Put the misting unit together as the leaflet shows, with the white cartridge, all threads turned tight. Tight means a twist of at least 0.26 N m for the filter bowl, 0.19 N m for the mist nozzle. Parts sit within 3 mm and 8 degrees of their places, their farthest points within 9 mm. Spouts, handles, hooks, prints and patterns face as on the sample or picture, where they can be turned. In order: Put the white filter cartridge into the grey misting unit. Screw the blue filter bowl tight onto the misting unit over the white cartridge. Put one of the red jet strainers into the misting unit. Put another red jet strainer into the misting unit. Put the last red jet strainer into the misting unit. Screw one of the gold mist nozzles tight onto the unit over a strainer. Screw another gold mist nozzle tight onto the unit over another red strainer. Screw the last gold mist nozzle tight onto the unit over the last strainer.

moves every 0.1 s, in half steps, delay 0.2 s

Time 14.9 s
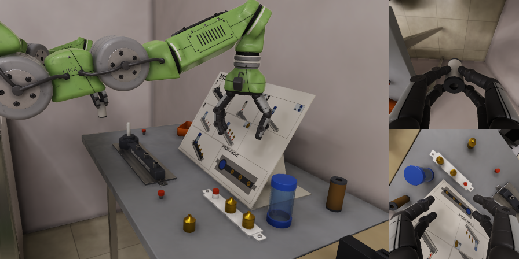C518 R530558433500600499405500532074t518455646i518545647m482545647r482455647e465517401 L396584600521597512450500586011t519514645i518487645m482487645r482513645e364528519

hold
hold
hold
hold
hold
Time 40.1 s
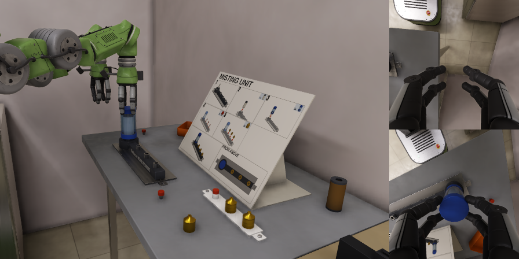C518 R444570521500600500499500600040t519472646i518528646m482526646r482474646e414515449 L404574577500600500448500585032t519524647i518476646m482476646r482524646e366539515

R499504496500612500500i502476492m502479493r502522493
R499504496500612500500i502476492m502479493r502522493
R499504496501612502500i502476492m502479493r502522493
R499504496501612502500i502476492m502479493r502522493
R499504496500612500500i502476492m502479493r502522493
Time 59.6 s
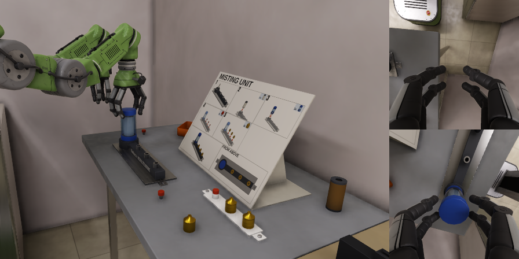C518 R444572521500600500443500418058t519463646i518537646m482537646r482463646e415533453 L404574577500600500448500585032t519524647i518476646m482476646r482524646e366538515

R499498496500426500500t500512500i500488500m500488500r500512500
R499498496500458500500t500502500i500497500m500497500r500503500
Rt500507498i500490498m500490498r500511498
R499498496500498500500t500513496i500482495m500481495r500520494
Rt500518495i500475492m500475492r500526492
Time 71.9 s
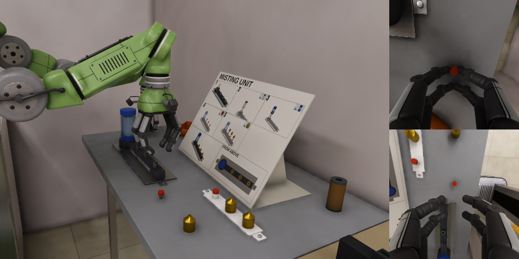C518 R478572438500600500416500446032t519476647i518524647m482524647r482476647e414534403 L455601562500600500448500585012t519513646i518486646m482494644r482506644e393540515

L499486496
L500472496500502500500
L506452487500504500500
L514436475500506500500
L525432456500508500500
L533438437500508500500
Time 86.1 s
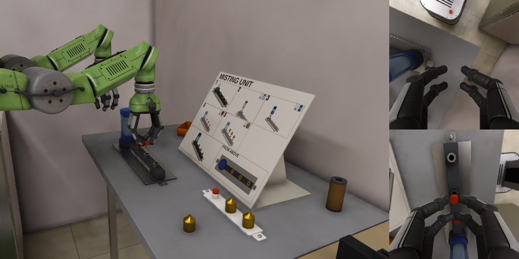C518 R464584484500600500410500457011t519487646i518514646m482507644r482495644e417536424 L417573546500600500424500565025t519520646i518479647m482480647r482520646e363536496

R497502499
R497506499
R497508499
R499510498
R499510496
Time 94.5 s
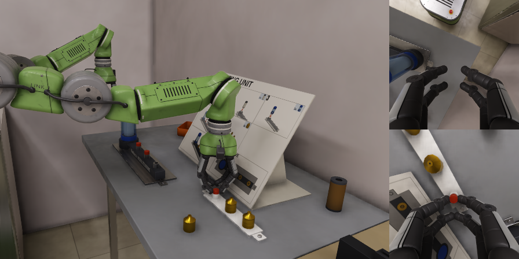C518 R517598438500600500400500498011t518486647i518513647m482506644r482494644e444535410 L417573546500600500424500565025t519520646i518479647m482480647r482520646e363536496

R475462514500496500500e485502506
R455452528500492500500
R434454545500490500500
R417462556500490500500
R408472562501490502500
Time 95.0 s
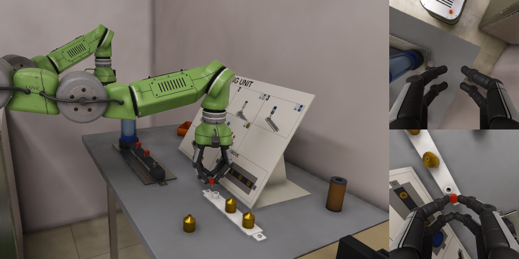C518 R512591441500600500400500496011t518486647i518513647m482506644r482494644e440536411 L417573546500600500424500565025t519520646i518479647m482480647r482520646e363536496

R407476563501488502500
R407480563501488502500
R410482561499490503500
R418490554499490503500
R433500544501490502500
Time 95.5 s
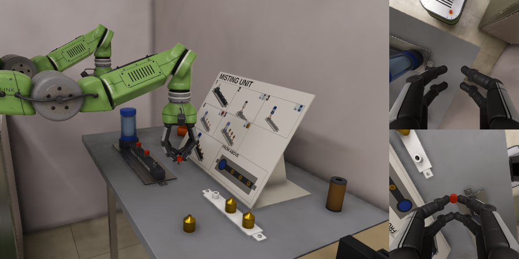C518 R489583457501600500401501486011t518486647i518513647m482506644r482494644e426536414 L417573546500600500424500565025t519520646i518479647m482480647r482520646e363536496

R455508528501492502500
R476508516501494502500
R489506504
hold
hold
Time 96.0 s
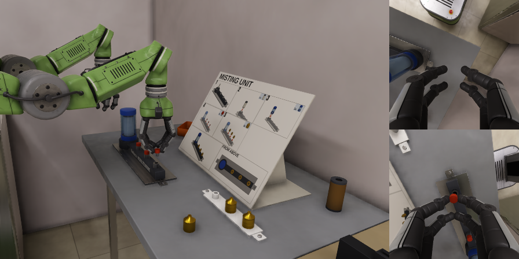C518 R474583467500600500402500478011t518486647i518513647m482506644r482494644e418537416 L417573546500600500424500565025t519520646i518479647m482480647r482520646e363536496

R499498498
hold
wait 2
R497504499
R497508499
R497510499
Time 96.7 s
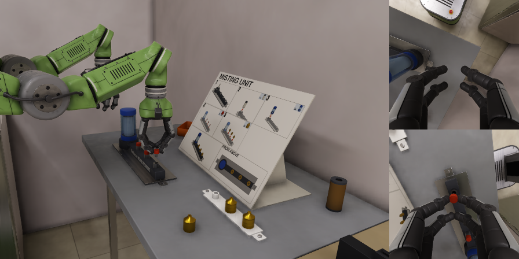C518 R474584467500600500402500478011t518486647i518513647m482506644r482494644e418537416 L417573546500600500424500565025t519520646i518479647m482480647r482520646e363536496

R497510499i499485494
R499510498
R499510498
R499510498
R497510499
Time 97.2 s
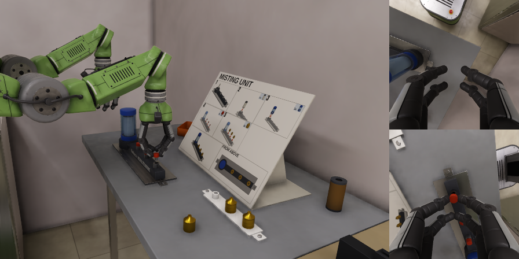C518 R474587467500600500402500478011t518486647i518513647m482506644r482494644e418538416 L417573546500600500424500565025t519520646i518479647m482480647r482520646e363536496

R499510498
R499510498
R499510498
R497510499i499484494
R497510499i499484494
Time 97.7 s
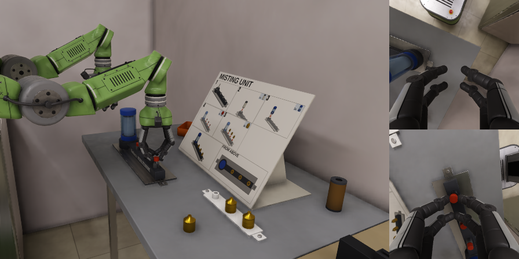C518 R474590467500600500402500478011t518486647i518513647m482506644r482494644e418540416 L417573546500600500424500565025t519520646i518479647m482480647r482520646e363536496

R499510496i499484494
R499506498i499484494
Ri499484494
Ri499484494
Ri499484494
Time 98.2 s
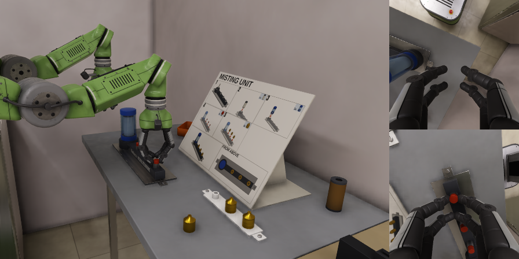C518 R474592468500600500402500478011t518486647i518513647m482506644r482494644e418541416 L416573546500600500424500565025t519520646i518479647m482480647r482520646e363536496

R499500498i499484494
Ri498484494
R499500498i498484494
Ri498484494
Ri498484493
Ri498484493
Ri498484493
R499498498i498484494
Ri500485494m500495498r500505498
R499500498t500505498i500493497m500498499r500502499
R497504497t500499500i500499500m500501500r500499500
Ri500501500m500502500r500498500
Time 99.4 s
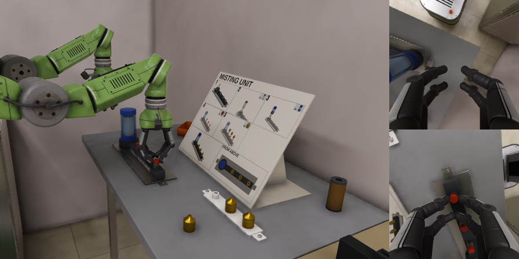C518 R474592468500600500402500478011t518486647i518513647m482506644r482494644e418540416 L417573546500600500424500565025t519520646i518479647m482480647r482520646e363536496

Rt500498500i500501500m500502500r500498500
Rt500498500i500502500m500503500r500497500
R499500498t500497500i500503500m500504500r500496500
Rt500494499i500507499m500509501r500491501
Rt500496500i500505499m500509502r500491502
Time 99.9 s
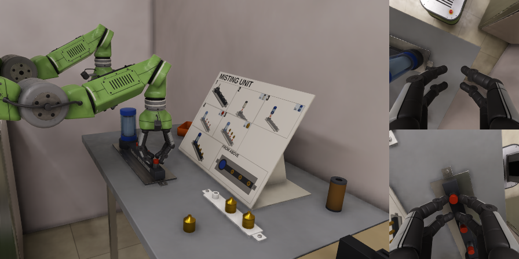C518 R474592467500600500402500478016t518484647i518515648m482509644r482491644e417541416 L417573546500600500424500565025t519520646i518479647m482480647r482520646e363536496

Rt500498500m500508502r500492502
hold
Rm500503501r500497501
hold
hold
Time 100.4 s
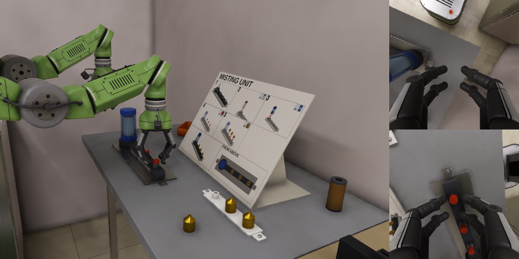C518 R474592467500600500402500478026t518479647i518521647m482519646r482481646e417541416 L417573546500600500424500565025t519520646i518479647m482480647r482520646e363536496

R501488497500502500500
R505476491500506500500t500499500i500501500m500502500r500498500
R519466477500514500500
R536462460500522500500t500498500i500502500m500503500r500497500
R558470440500530500500r500498500
R570484427500534500500t500498500i500502500m500502500r500498500
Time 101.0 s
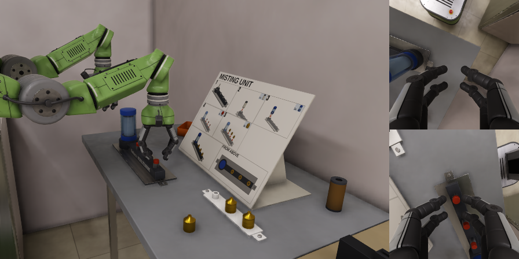C518 R477587465500600500401500485027t518478647i518522647m482522646r482478646e418539415 L417573546500600500424500565025t519520646i518479647m482480647r482520646e363536496

R576494420500536500500i500502500m500502500r500498500
R580496419499536498500t500498500i500503500m500502500r500498500
R578498420499536498500t500498500m500502500r500498500
R578498420499536498500t500498500i500502500m500502500r500498500
R578498420499536498500t500498500i500502500m500502500r500498500
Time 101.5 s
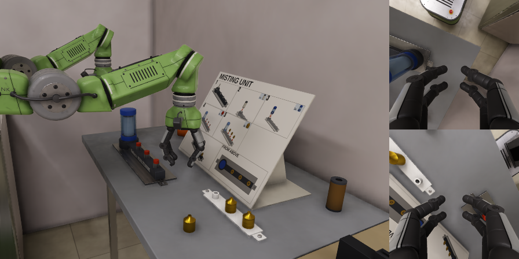C518 R496584445500600500401500517033t518476647i518525647m482525647r482475647e428535411 L417573546500600500424500565025t519520646i518479647m482480647r482520646e363536496

R578498420499536498500t500498500i500502500m500502500r500498500
R578498420499536498500t500498500i500502500m500502500r500498500
R578498420499536498500t500498500i500502500m500502500r500498500
R577500422499536498500m500502500r500498500
R574504426499534498500
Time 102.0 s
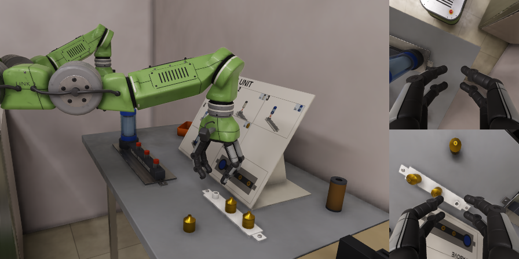C518 R518584424499600500412499548039t518473647i518527647m482527647r482473647e442530405 L417573546501600500424500565025t519520646i518479647m482480647r482520646e363536496

R564510434499534498500
R550518448499532498500
R531520469499524498500
R513516484499516496500
R503506497
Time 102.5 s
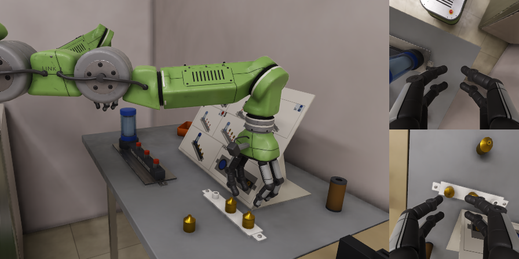C518 R535587407499600500431499573041t518471647i518528647m482529647r482471647e458522398 L417573546500600500424500565025t519520646i518479647m482480647r482520646e363536496

R498502501499502498500
hold
hold
hold
hold
R497504499
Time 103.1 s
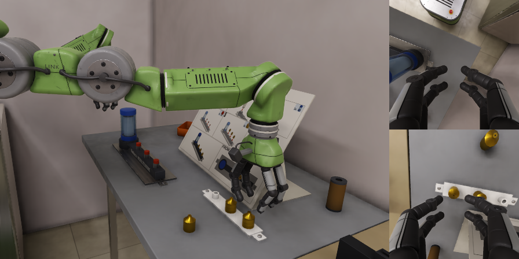C518 R536589406500600500435500576041t518471647i518528647m482529647r482471647e460521397 L417573546500600500424500565025t519520646i518479647m482480647r482520646e363536496

R497514499m500499500r500501500
R498524501
R498528501
R497528499
R496524500t500504500i500497500m500497500r500503500
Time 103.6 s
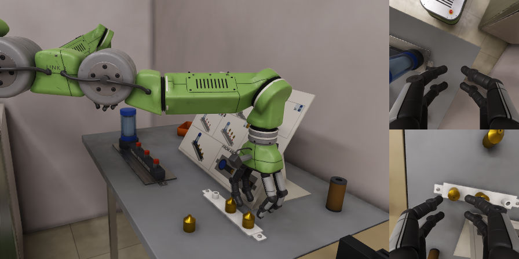C518 R537593406500600500435500576041t518471647i518528647m482528647r482472647e460522397 L417573546500600500424500565025t519520646i518479647m482480647r482520646e363536496

R496518500t500509500i500491500m500492500r500508500
R496512500t500513500i500487500m500488500r500512500
R498504501t500512500i500487500m500488500r500512500
Rt500503499i500497499m500497499r500503499
Rt500507496i500488495m500492496r500508496
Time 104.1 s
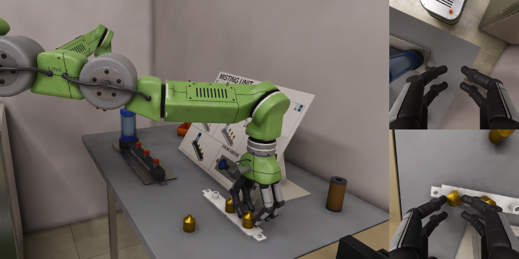C518 R537599406500600500435500576024t518481647i518521647m482520647r482480647e460524398 L417573546500600500424500565025t519520646i518479647m482480647r482520646e363536496

Rt500514493i500479490m500484492r500515492
Rt500517492i500476489m500481491r500519491
Rt500519492i500474489m500484493r500516493
R496492500t500518493m500490496r500510496
R494482500500496500500
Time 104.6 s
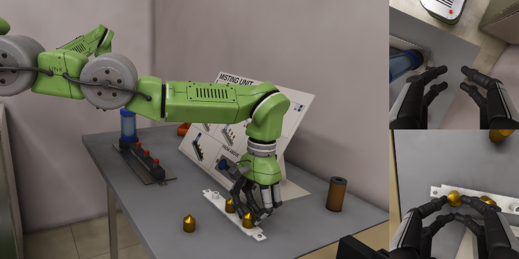C518 R537599406500600500435500576021t518482646i518519646m482506641r482494641e460524398 L417573546500600500424500565025t519520646i518479647m482480647r482520646e363536496

R487470510500486500500
R473458524500474500500
R452458541500460500500e459526516
R435462554500448500500
R422472565501442502500
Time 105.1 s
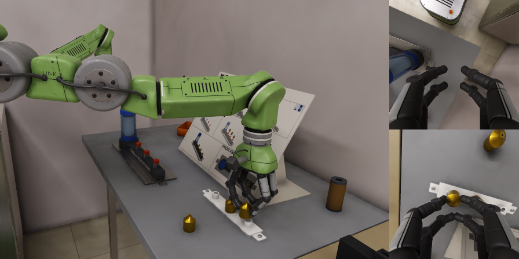C518 R533593409500600500425500566021t518481647i518518646m482505642r482494642e457525398 L417573546500600500424500565025t519520646i518479647m482480647r482520646e363536496

R419478568501440502500
R419484568501440502500
R420486570501440502500
R418488571501438502500t500520492i500477490
R418486569501438502500
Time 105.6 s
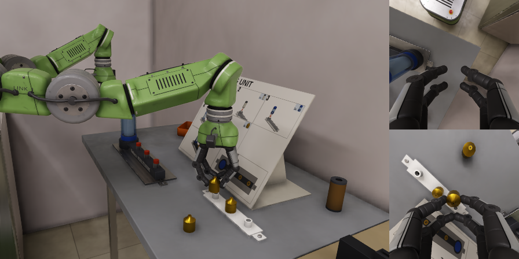C518 R513586426501600500402501519021t518481647i518518646m482505642r482494642e441534404 L417573546500600500424500565025t519520646i518479647m482480647r482520646e363536496

R418486569499440503500 L497498499500500500500
R418486571498440501500
R420486570501440502500
R420486570501440502500
R419486568501440502500
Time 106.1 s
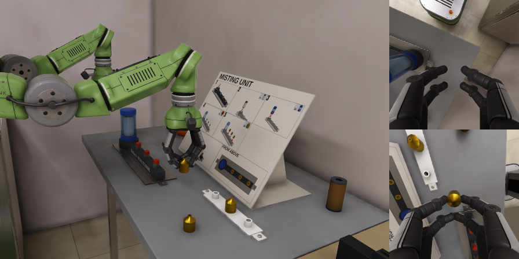C518 R492583445501600500406501465021t518482647i518519646m482505642r482494642e427538409 L417573546500600500424500565025t519520646i518479647m482480647r482520646e363536496

R421488566501440502500
R427494561501442502500
R439502552501444502500
R456508537501454502500
R475512518501468502500
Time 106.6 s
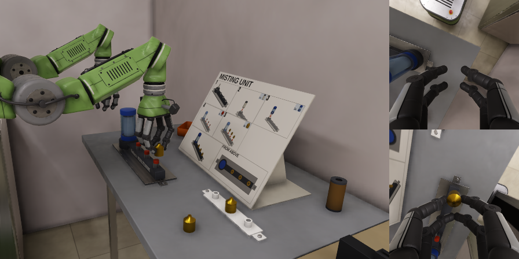C518 R472581462500600500438500421021t518482647i518519646m482505642r482494642e417539413 L417573546500600500424500565025t519520646i518479647m482480647r482520646e363536496

R488508507500482500500
hold
hold
R499498498
hold
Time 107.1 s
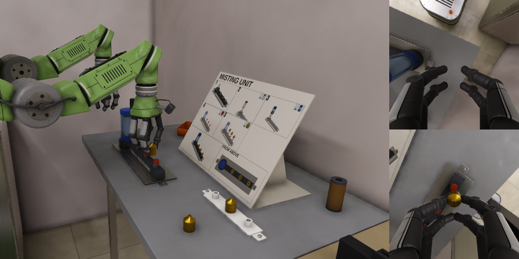C518 R468583466500600500456500410021t518482647i518519646m482505642r482494642e414541415 L417573546500600500424500565025t519520646i518479647m482480647r482520646e363536496

hold
R501498497
R507500495
R508502493
R508502493
R508504493
R509506494
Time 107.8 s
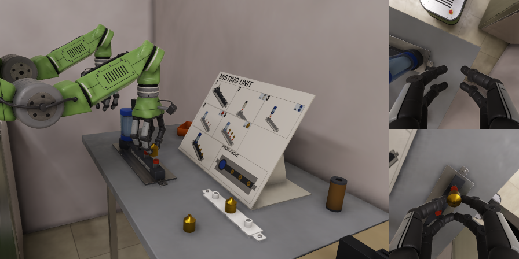C518 R469583466500600500456500410021t518482647i518519646m482505642r482494642e415541415 L417573546500600500424500565025t519520646i518479647m482480647r482520646e363536496

R507506495
R503506497
R499508496
R497510497
R497510499
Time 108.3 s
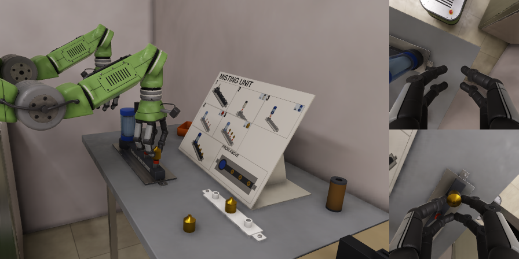C518 R471585465500600500456500410021t518482647i518519646m482505642r482494642e416542415 L417573546500600500424500565025t519520646i518479647m482480647r482520646e363536496

R499510498
R499510498
R499510498
R499510498
R499510498
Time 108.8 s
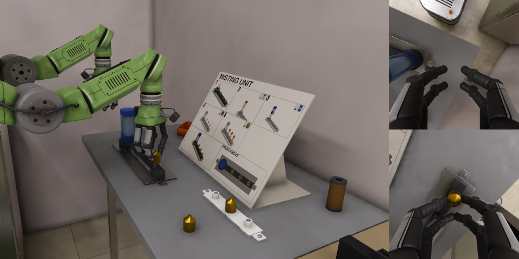C518 R471588465500600500456500410021t518482647i518519646m482505642r482494642e416544414 L417573546500600500424500565025t519520646i518479647m482480647r482520646e363536496

R497508499
R497508499
R497508499
hold
R499506498
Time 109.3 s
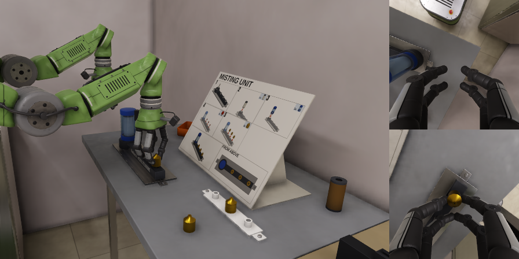C518 R471591465500600500456500410021t518483647i518519646m482505642r482494642e415545414 L417573546500600500424500565025t519520646i518479647m482480647r482520646e363536496

hold
hold
R499498498
hold
hold
Rt500517492i499474489
